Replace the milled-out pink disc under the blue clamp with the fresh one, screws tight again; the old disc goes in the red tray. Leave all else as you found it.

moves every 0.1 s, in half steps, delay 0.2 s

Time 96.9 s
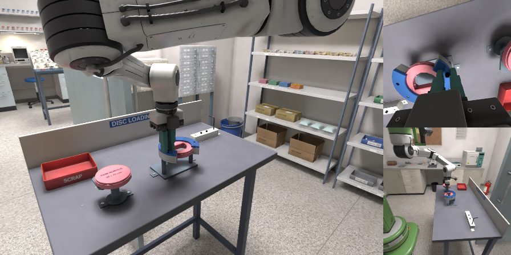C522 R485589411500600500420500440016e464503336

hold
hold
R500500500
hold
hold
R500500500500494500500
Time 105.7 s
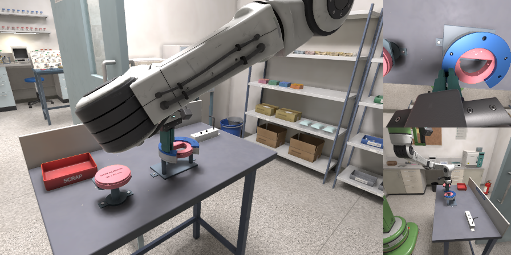C522 R485589411500600500548500588008e476532329

R498498499500392500500e509514501
R498500499500392500500e500500500
R498500499500394500500e500498500
R498500499499398502500e502504501
R498496499499432502500
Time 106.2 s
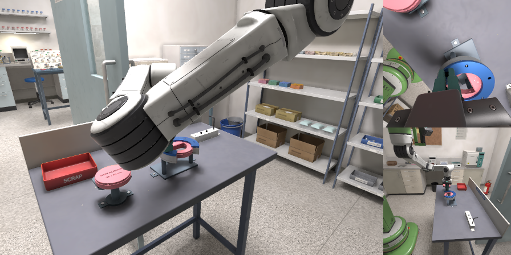C522 R485589411501600500454500589008e481539329

R500494500
R500494500500496500500
hold
hold
hold
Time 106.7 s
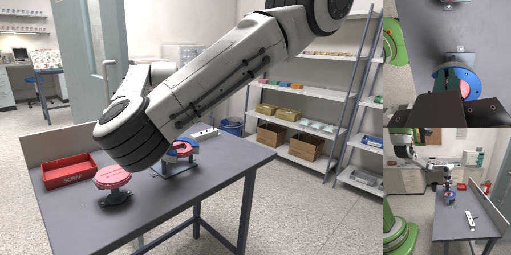C522 R485588411500600500423500564008e481540329

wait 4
R502474504e482478506
R506450513500502500500e462450516
R513450539500516500500e455450545
R523468566500534500500e460466576
R529486589500556500500e464476600
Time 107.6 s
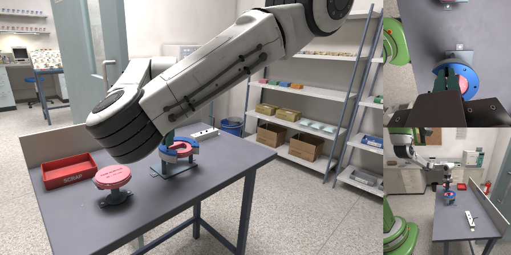C522 R486583412500600500424500565008e477535331

R534498601500574500500e470476613
R534504604500590500500e476472614
R534508604502600501500e484470613
R533514598503604499500e494472607
R532520593501606498500e503476601
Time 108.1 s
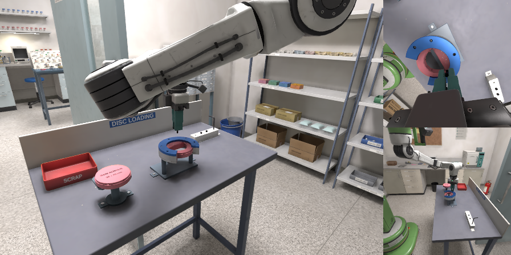C522 R494579438500600499479501598008e468525363

R528528591502606501500e512486595
R529536589502606501500e523500592
R530542592502604501500e530502592
R529546593500598500500e536500593
R529548593500586500500e542500592
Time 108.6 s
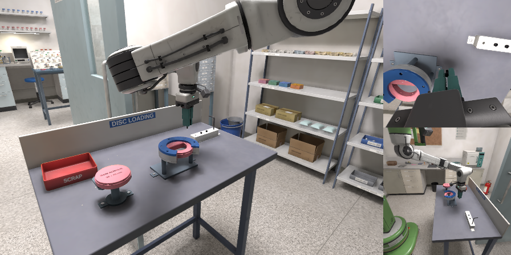C522 R502585460500600500561500579008e470522384

R529546589502572501500e546502585
R523540569502550501500
R514534546502528501500
R505520522503512499500
R503508507
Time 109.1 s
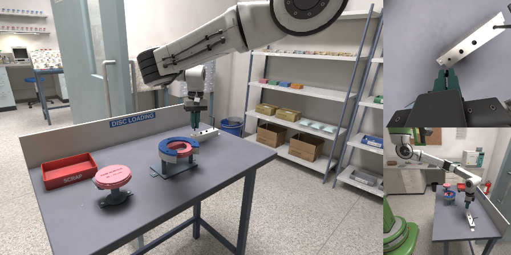C522 R510598484500600499598500517008e483523409

R500500500500500500500
hold
hold
hold
hold
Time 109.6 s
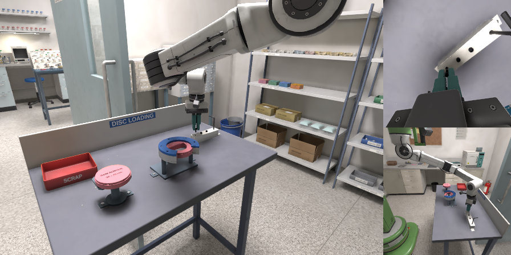C522 R510600486500600500599500514008e484524410

R498498499
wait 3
R501512498
R502522497
R502526497
R501520498
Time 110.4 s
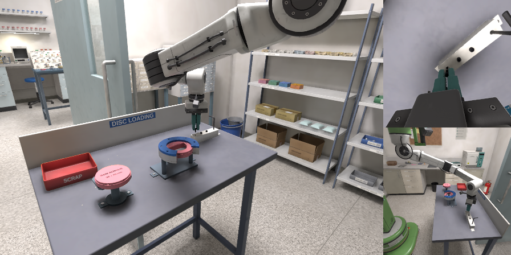C522 R510602486500600500599500514008e484525409

R500518500
R500516500
R500510500
hold
hold
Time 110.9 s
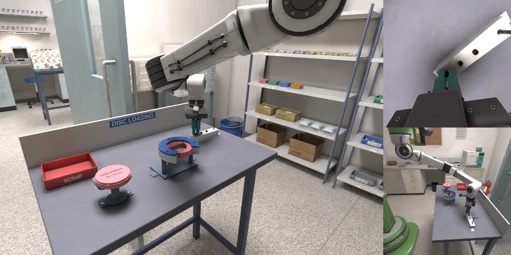C522 R510607486500600500599500514008e486527409

R498500499500500500514
hold
hold
hold
hold
hold
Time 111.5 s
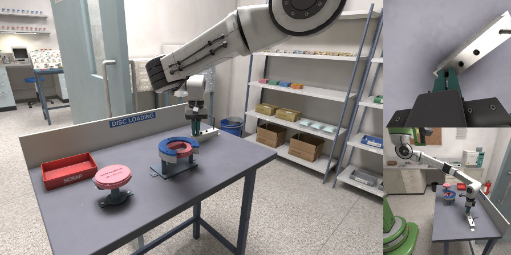C522 R510607486500600500599500514014e486527409

R501494498500500500518
R499472497
R495450490500502500500e479472492
R483440466500510500500e462466469
R473444441500524500500e451468443
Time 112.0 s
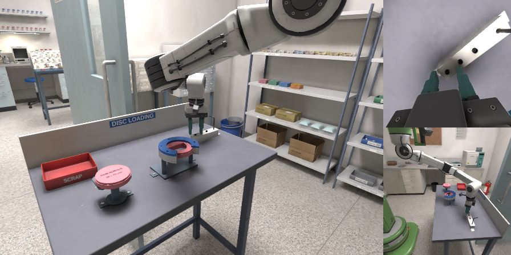C522 R509602485500600500599500514040e484525408

R463452420500540500500e444472423
R457458410498554499500e446470412
R454462403498566499500e450466407
R454462403500572500500
R454464403500572500500
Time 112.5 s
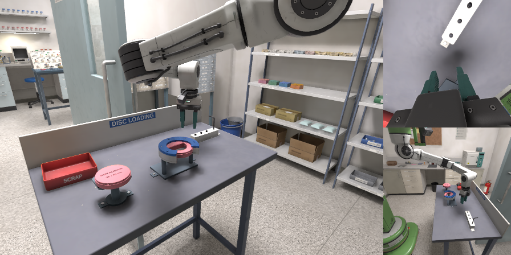C522 R500589464500600500597500475040e470516388

R453466402497568501500
R453474405497556501500e478464404
R458484412498544499500e484466408
R469510436500528500500e495488433
R482532461500514500500
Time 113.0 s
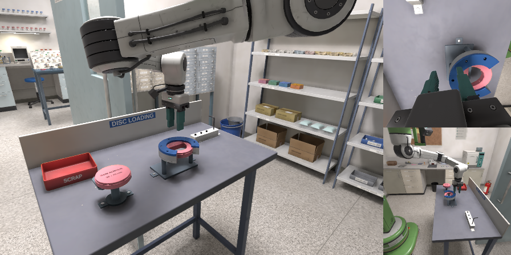C522 R487582439500600500569500427040e462507362

R492544483
R497542493
R500528500
hold
R500500500
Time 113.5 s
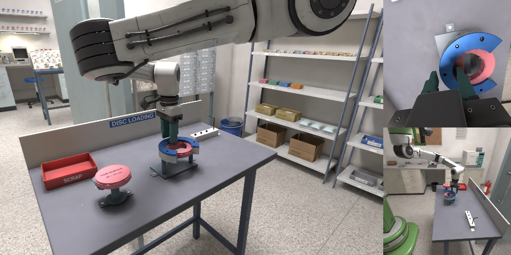C522 R485591434500600500564500423040e463511357

hold
hold
hold
R500500500500500500460
hold
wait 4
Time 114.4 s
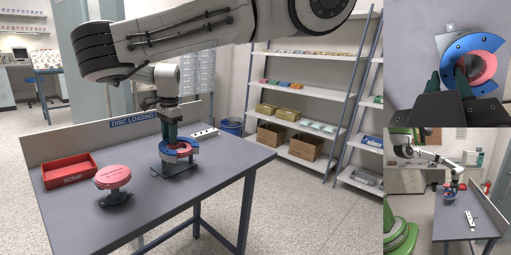C522 R485591434500600500564500423030e463511357

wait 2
R502478501
R505460503
R520458513
R542468524
R566484539498500499500e501498562
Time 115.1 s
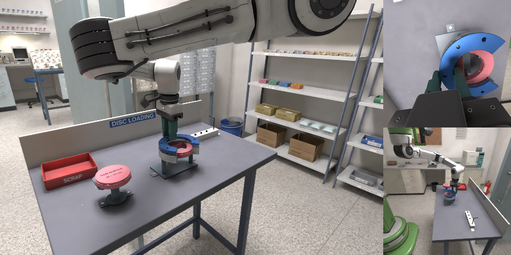C522 R486586435500600501564501423030e463509358

R583494552e507506582
R592500557e514514591
R593502555e521520591
R591502554e525518591
R591502554e532514593
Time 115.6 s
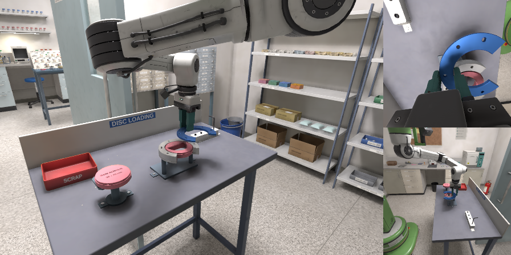C522 R503583445500600500564500423030e464510374

R583516552e535520583
R570536543e538530568
R545558526e529536540
R521574511
R506584501
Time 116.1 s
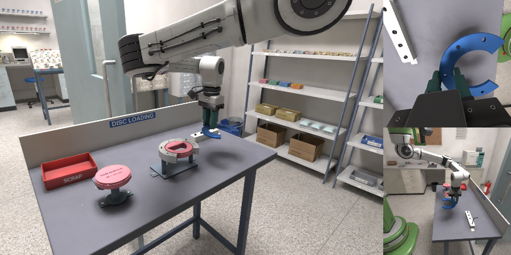C522 R526589459500600500564500423030e474517398

R500584500
R498574499
R498560499
R500542500
R501526498e505508503
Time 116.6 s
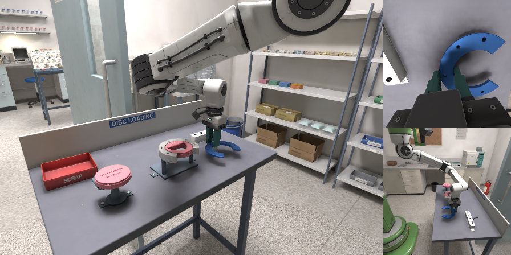C522 R528610460500600500564500423030e479529397

R500512500
R500502500
hold
hold
R500502500500500500513
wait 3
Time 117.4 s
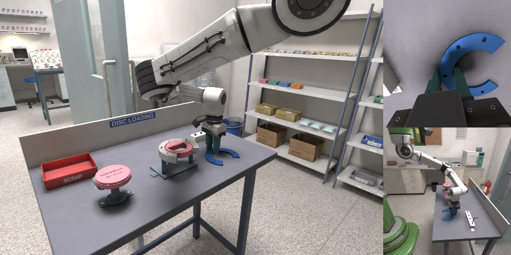C522 R528615460500600500564500423030e480530398

hold
hold
R499484497
R498458496
R491436487
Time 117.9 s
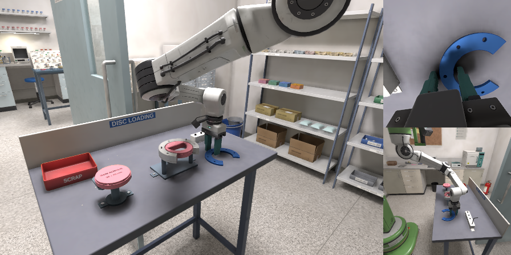C522 R528615460500600500564500423043e480530398

R483424471
R471422451
R461422438e455448436
R453426428e456446423
R450434422e461452412
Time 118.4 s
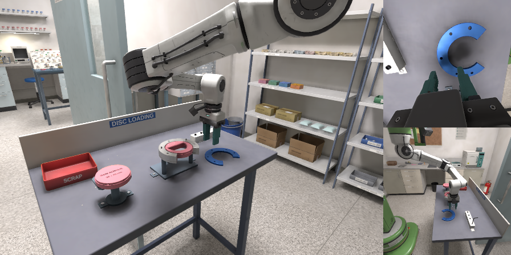C522 R523598452500600500564500423043e471519388

R447450415e467458402
R443466410e475462390
R442482407e483468383
R444494408e493474383
R453514424e503488405
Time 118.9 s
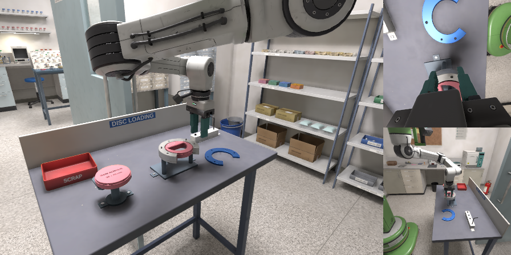C522 R509584431500600500564500423043e462508360

R470540450e508508441
R486556477
R495554492
R499536497
R500516500
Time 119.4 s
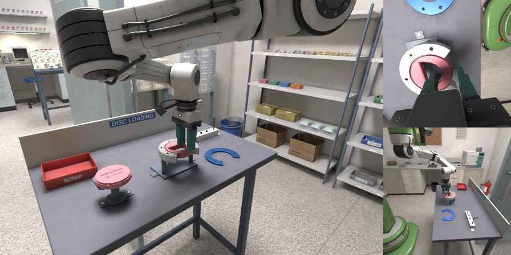C522 R500592416500600500564500423043e464511346

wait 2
R500500500500500500460
R500500500500500500460
R500500500500500500460
hold
R502498501500500500466
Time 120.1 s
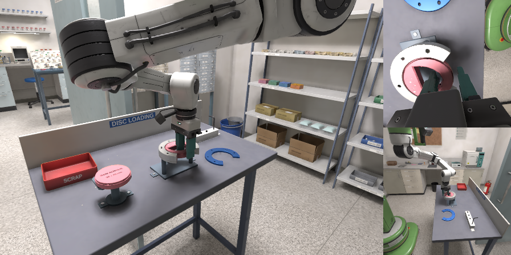C522 R500596416500600500564500423038e464512346

hold
hold
R500500500
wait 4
R500472500
R496446500
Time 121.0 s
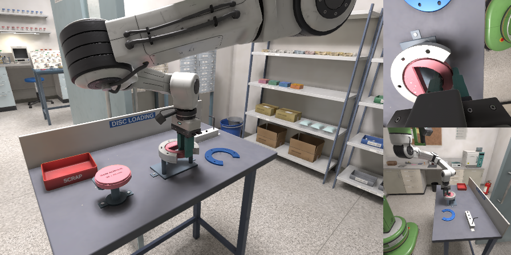C522 R500596417500600500564500423025e464512346

R475438499500496500500
R448446500500490500500
R419466501500478500500
R397486502500466500500
R386496502500454500500e504492474
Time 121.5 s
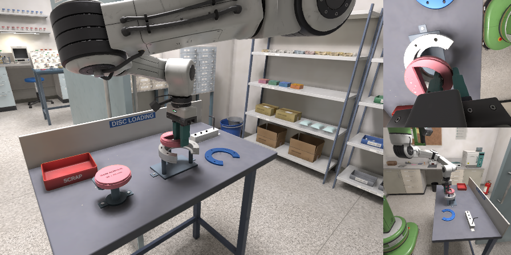C522 R494584417500600500567500426025e463505343

R386498502500448500500e502494485
R387500500499442502500
R387502500501438503500
R386506502502434501500
R387512503502434501500
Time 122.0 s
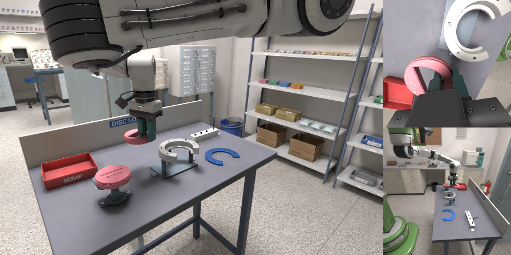C522 R466583417501600499591499459025e464503338

R389520504499434502500e497514527
R390526502499436502500e496512537
R390530502501440503500
R393536502501446503500
R396544504499454502500
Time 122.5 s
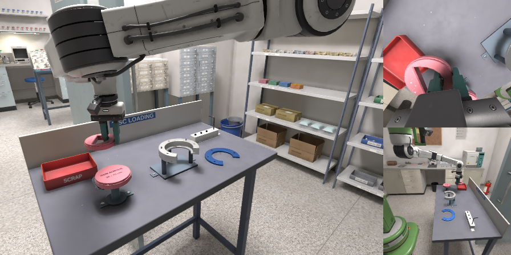C522 R433587418501600500597499524025e463509346

R401546504499462502500
R418540503501474503500
R442528502501484503500
R470514503
hold
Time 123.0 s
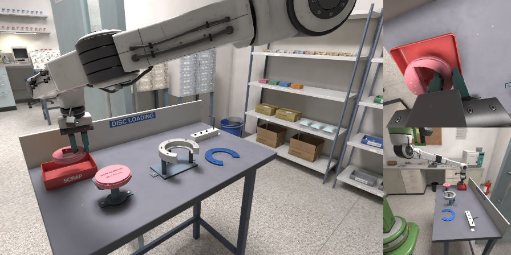C522 R408598418501600500583499556025e465516365

hold
R500498500
hold
hold
hold
hold
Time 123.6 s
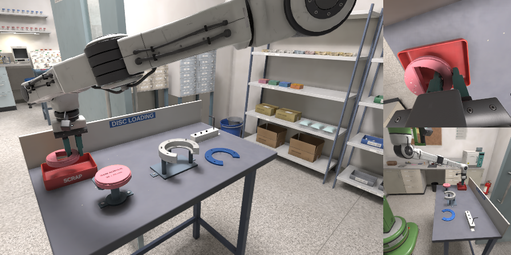C522 R405599418500600500582500557025e465516366

hold
R502500501
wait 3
R502524497
R504548493500498500500
R505560496
R501554498
R500542500499500502500
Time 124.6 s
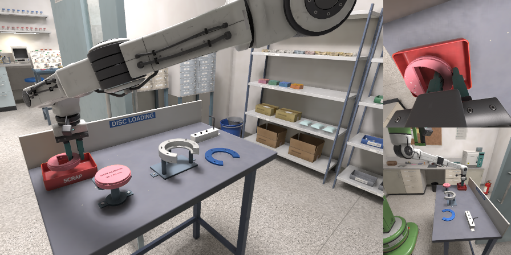C522 R406606418501600500582499558025e467521369

R500526500
hold
R501504498
hold
hold
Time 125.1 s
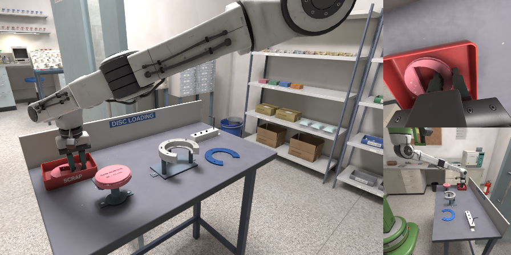C522 R406613418500600500582500558025e469524373

R501504498500500500510
hold
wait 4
R499484502
R499462502
R498436499e479462461
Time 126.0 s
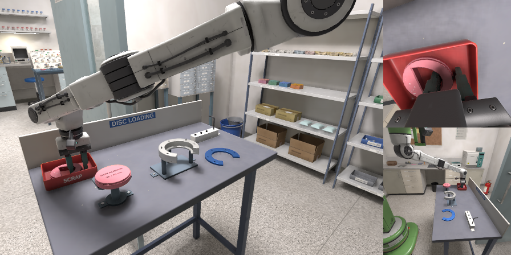C522 R406614418500600500582500558035e468524373

R501418498e478452456
R501406498e480446457
R502404501e483446463
R500418500
R500436500
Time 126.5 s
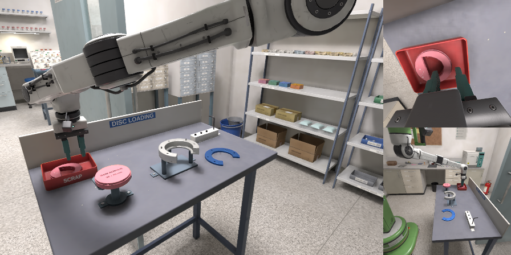C522 R406595418500600500582500558035e463511362

R500460500
R502482501
hold
hold
hold
